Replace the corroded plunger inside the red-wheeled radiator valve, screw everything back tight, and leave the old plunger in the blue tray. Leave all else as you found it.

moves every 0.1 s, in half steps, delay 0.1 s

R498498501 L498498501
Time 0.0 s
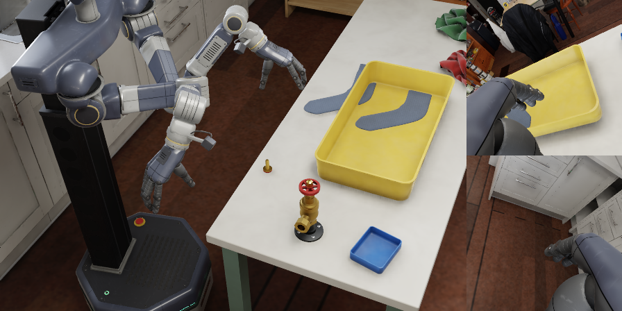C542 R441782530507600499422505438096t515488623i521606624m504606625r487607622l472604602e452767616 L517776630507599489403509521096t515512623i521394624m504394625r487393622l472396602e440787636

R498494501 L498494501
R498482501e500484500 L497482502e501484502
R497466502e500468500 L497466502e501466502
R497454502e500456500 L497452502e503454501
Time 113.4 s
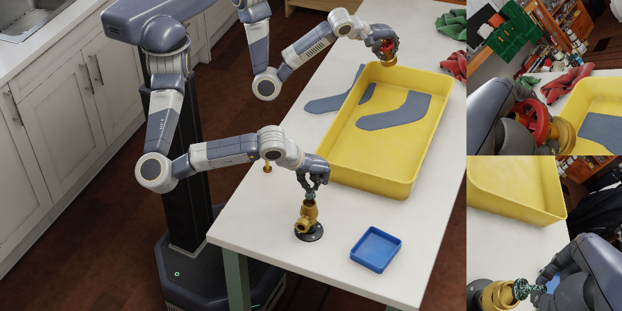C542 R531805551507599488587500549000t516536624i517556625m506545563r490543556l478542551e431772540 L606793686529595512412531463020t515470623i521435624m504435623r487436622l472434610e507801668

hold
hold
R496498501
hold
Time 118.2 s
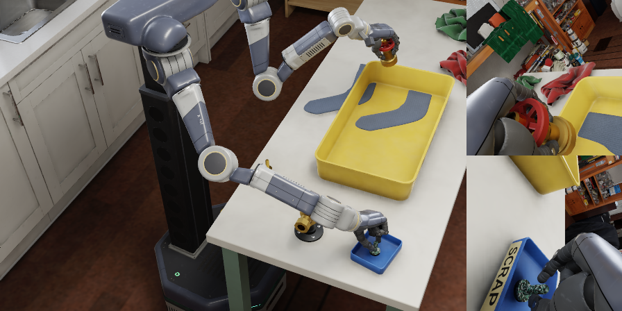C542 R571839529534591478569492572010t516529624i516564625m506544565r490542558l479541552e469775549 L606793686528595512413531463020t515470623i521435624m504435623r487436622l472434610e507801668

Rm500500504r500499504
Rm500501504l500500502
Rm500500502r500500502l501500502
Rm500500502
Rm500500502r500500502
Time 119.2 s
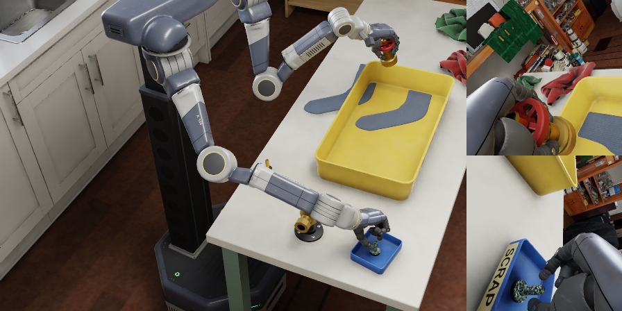C542 R571836529534591478569492572014t515527624i516567625m506544574r490541565l479539559e469775549 L606793686528595512413531463020t515470623i522435624m504435623r487436622l472434610e507801668

R497432502
R496424501e489474476
R497422502e491470475
R492424510500498500500e488476479
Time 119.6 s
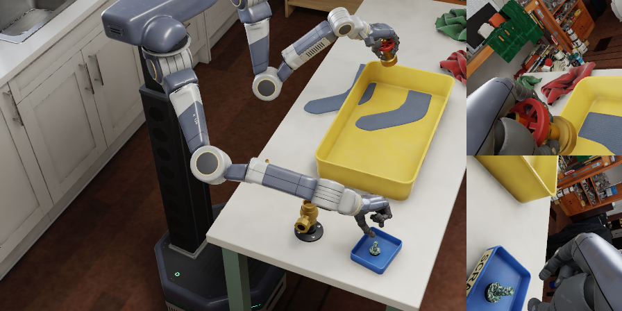C542 R571822529534591477569492572014t515527624i516567625m506544574r490540566l479539559e465771544 L606793687529595512413531463020t516470623i522435624m505435624r487436622l472434610e507801668

R481432522e480484480
R463450546498496501500e461498485
R446472570499496503500e447512492
R434486585501494504500e441522501
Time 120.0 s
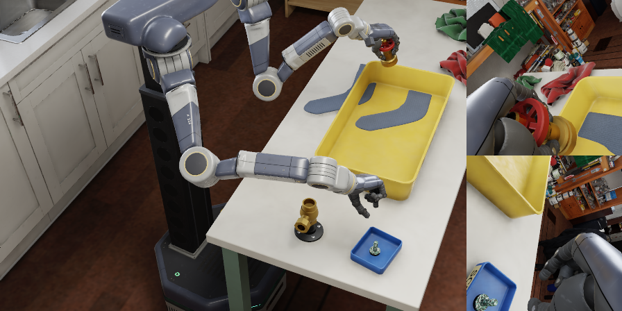C542 R566809536534591478567493574014t515527624i516567625m506544574r490540566l479539559e459768540 L606793686528595512413531463020t516470623i522435624m505435624r487436622l472434610e507801668

R428494594501494504500e440526507
R426500598501494504500e442526510 Lt503479493
R426500598501492504500
R426498595501492504500
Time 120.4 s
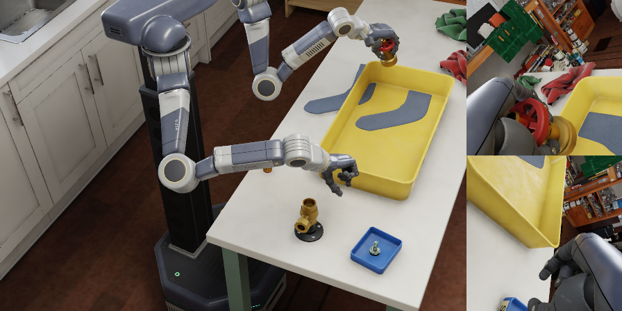C542 R550808556532592479564495576014t515527624i516567625m506544574r490540566l479539559e445774541 L606793687528595512413531463020t516470623i522435624m505435624r487436622l472434610e507801668

R424498596501492504500
R426498598501492504500e458520520
R426498598501494504500e460518519
R426500595501494504500e464520522
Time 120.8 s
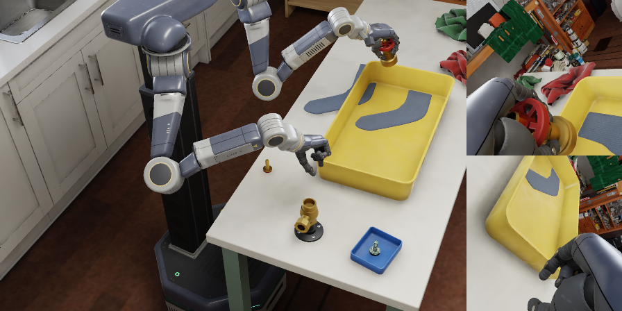C542 R535808577531593480560497580014t515527624i516567625m506544574r490540566l479539559e434780546 L606793687528595512413531463020t516470623i522435624m505435624r487436622l472434610e507801668

R424500596501492504500e468520524
R426498595501492504500
R426500595501494504500
R427502592501494504500
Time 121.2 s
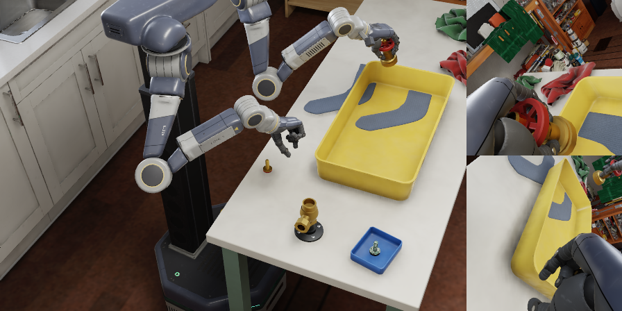C542 R519808598529594482556498583014t515527624i516567625m506544574r490540566l479539559e427784551 L606793687528595512413531463020t516470623i522435624m505435624r487436622l472434610e507801668

R431504587501494504500
R444520571501494504500
R459538551
R475554531
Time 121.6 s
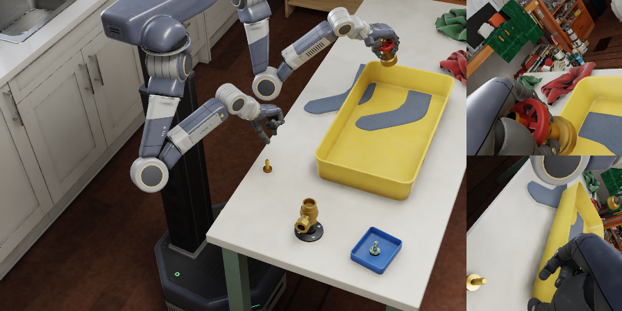C542 R506811615528595483553500585014t515527624i516567625m506544574r490540566l479539559e423786555 L606793687528595512413531463020t516470623i522435624m505435624r487436622l472434610e507801668

R487562513
R493564504
R497560502500498500500e490494499
R498544501e494498502
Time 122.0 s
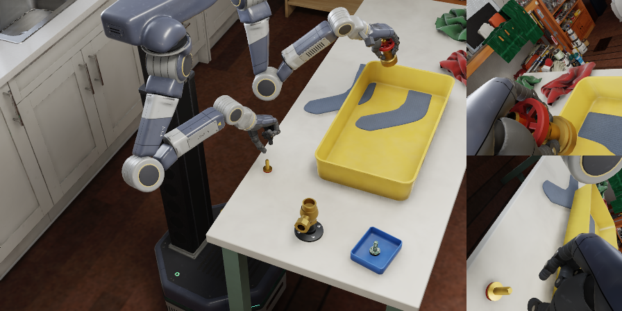C542 R503825618527595483553500585014t515527624i516567625m506544574r490540566l479539559e419784554 L606793686528595512413531463020t516470623i522435624m505435624r487436622l472434610e507801668

R498526501e496500501
R497512499
hold
hold
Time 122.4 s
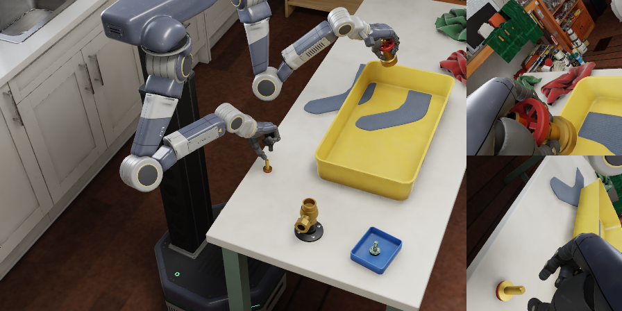C542 R503830618527595483552500585014t515527624i516567625m506544574r490540566l479539559e418784555 L606793687528595512413531463020t516470623i522435624m505435623r487436622l472434610e507801668

R497512502
R497526502
R496534501
R496532501
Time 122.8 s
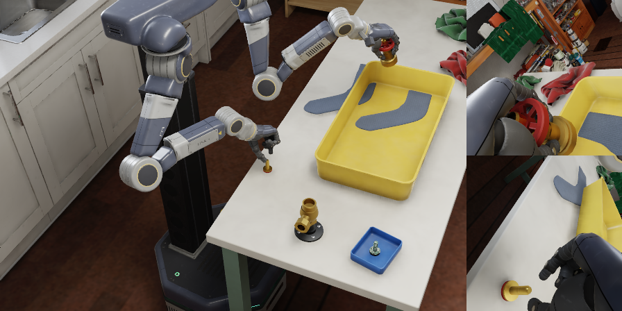C542 R503834618527595483552500585014t515527624i516567625m506544574r490540566l479539559e418784555 L606793687528595512413531463020t516470623i522435624m505435623r487436622l472434610e507801668

R497528499
R498520501
R498510501
hold
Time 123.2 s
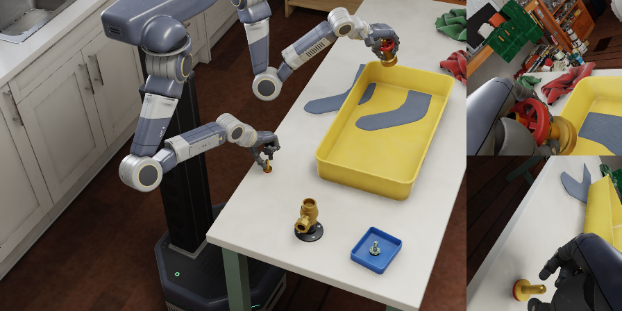C542 R503839618527595483552500585014t515527624i516567625m506544574r490540566l479539559e418784555 L606793687528595512413531463020t516470623i522435624m505435623r487436622l472434610e507801668

hold
Lt502478493m500504498
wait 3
R498500501
hold
R498500501
hold
hold
Rt500504500i500496500
hold
Ri500496500
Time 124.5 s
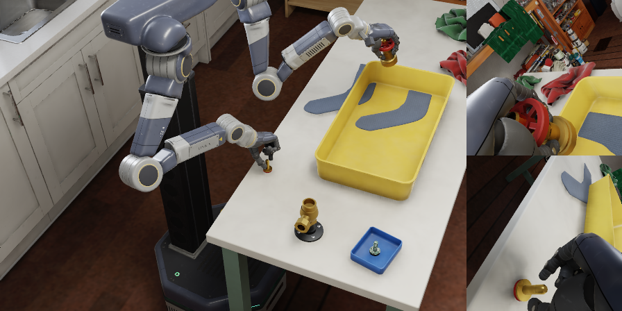C542 R503840618527595483552500585013t515527624i516567625m506544574r490540566l479539559e418784555 L606793687528595512413531463020t516470623i522435624m504435623r487436622l472434610e507801668

Rt500503500i500496500
Rt500503500i500496500
Ri500495500
Rt499503500i500495500
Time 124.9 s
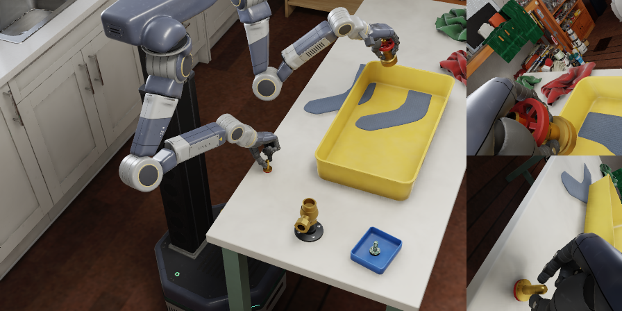C542 R503840618527595483552500585006t516532624i516561625m506544574r490540566l479539559e418784555 L606793687528595512413531463020t516470623i522435624m504435623r487436622l472434610e507801668

Rt499503500i500495500
Rt500504500i501495500
Rt501502499i501497499
Rt501507498i501493497m500500498r500501498l500500498
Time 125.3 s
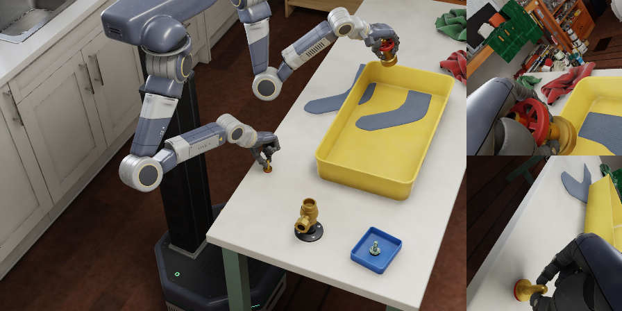C542 R503839618527595483552500585002t515533625i516557626m506544574r490540566l479539559e418784555 L606793687528595512413531463020t516470623i522435624m504435623r487436622l472434610e507801668

Rt502511496i502489495m500500497r500500497
Rm500500497l501500497
Rt501512497m500500497r500500497
Rt501511497i501490497m500500497r500500497l501501497
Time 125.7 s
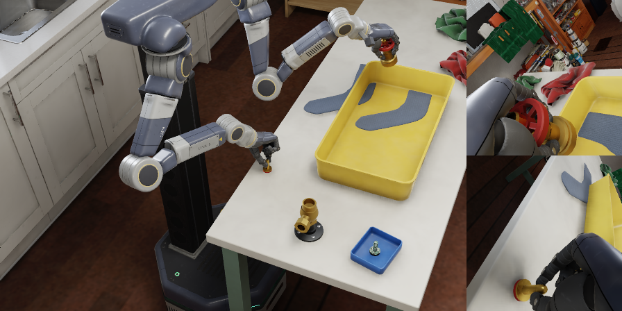C542 R503840618527595483552500585001t515534624i516556625m506544571r490540564l479539557e418784555 L606793687528595512413531463020t516470623i522435624m504435623r487436622l472434610e507801668

Rm500500497
Rm500500497r500500497l500500498
R498492501m500500497l500500498
R498478501m500500497r500500497l500500498
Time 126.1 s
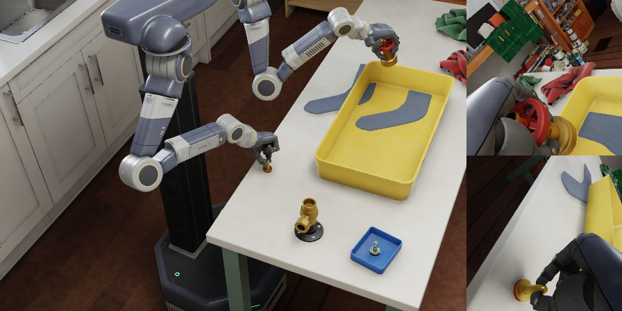C542 R503840618527595483552500585001t515534624i516556625m506544568r491540561l479540554e418784555 L606793687528595512413531463020t516470623i522435624m504435623r487436622l472434610e507801668

R497456499e500498500
R499436498m500500497r499501498l500501499
R504424485501502502500
R513424465502504503500e509494489 Lt501479493i498513497
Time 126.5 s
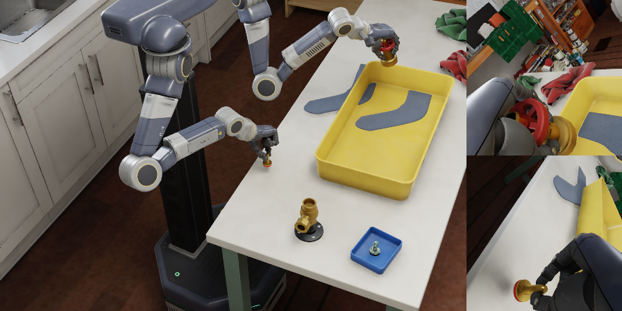C542 R503831618528595483552500585001t515534624i516556626m507544565r490540558l479540552e418783554 L606793687528595512413531463020t516470623i522435624m504435623r487436622l472434610e507801668

R523434441503508505500m500501499r500501499l500501499
R531448424504510507500
R535458415506510508500 Li500512497
R537460411506512508500r500501499
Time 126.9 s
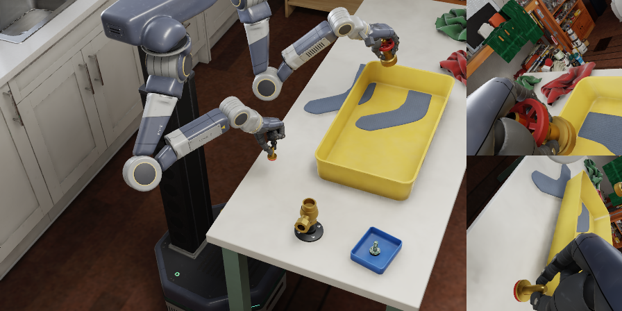C542 R508817606523596485556500583001t515534624i516556626m507545563r490541557l478541551e420780550 L606793687528595512413531463020t515470623i520435624m504435623r487436622l472434610e507801667

R537458411506512508500
R538458412504512507500
R538460412504510507500
R537464411504510507500 Lt502480494
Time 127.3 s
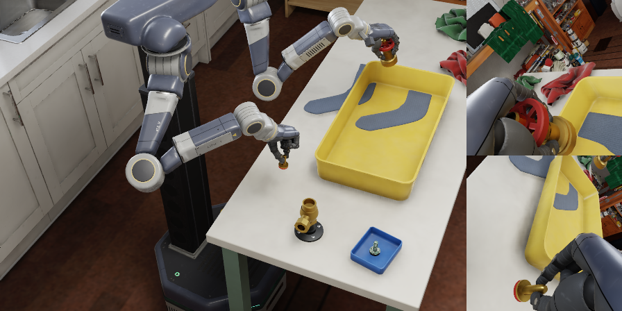C542 R516808586516598487563500577001t515535624i516556626m507545563r490542556l478542551e424774543 L606793686529595512413531463020t515470623i521435624m504435623r487436622l472434610e507801668

R537470408505508504500
R537480408
R535490412500502500500
R532498421498502501500
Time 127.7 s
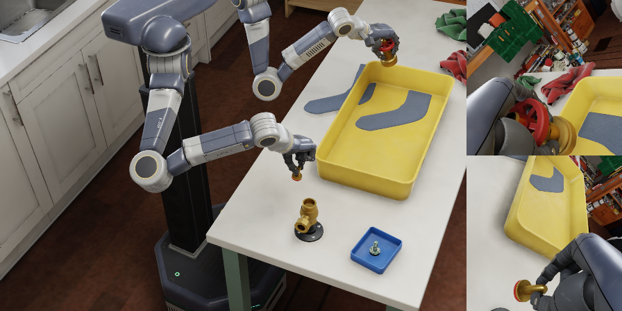C542 R524802566512599490567499574001t515535624i516556626m507545563r490542556l478542551e429768538 L606793686528595512413531463020t515470623i521435624m504435623r487436622l472434610e507801668

R523508441
R513524465
R503530483
R499526496e498506504
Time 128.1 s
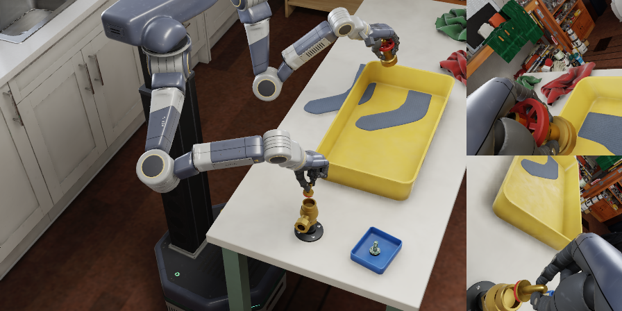C542 R530804553511599490568500574001t515535624i516556626m507545563r490542556l478542551e434767537 L606793686528595512413531463020t515470623i521435624m504435623r487436622l472434610e507801668

R498516501
hold
hold
hold
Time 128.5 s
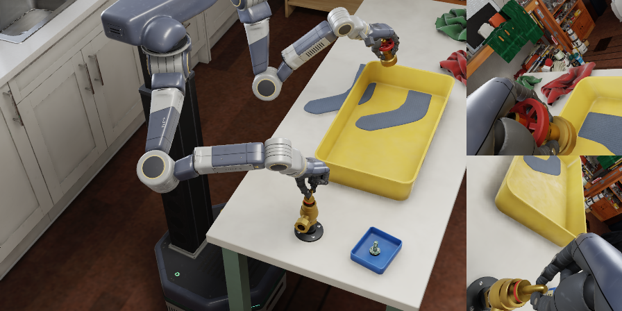C542 R530808552511599490568500574001t515535624i516556626m507545563r490542556l478542551e433768538 L606793686529595512413531463020t515470623i521435624m504435623r487436622l472434610e507801668

R497502499503500501500t503515495i503485494r500501500
R497504499507502503500t503516494
R499506498506502501500t503517494i503483493
R499506498503500501500
